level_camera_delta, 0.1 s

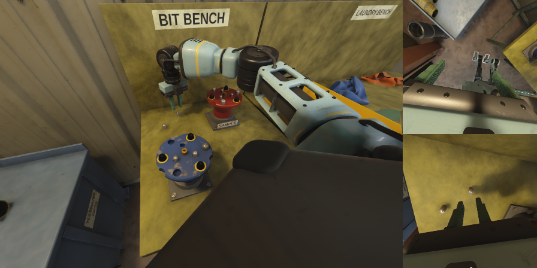R -117 366 542, 0 100 0, 76 0 64, 28. L -332 54 -175, 0 100 0, 68 0 73, 110. Base. Head -47 46. Camera 438, 0 72 70, 100 0 0

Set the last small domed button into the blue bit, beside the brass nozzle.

R496511513501503501500 L500500500 B500500500
